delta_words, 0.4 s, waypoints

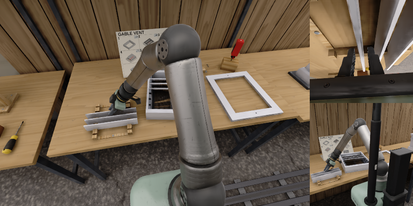R -241 635 451, -61 79 -10, 17 0 -99, 22. Base. Camera 696, 0 78 62, 100 0 0

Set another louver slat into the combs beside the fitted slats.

R right 0 close 22 B500500500
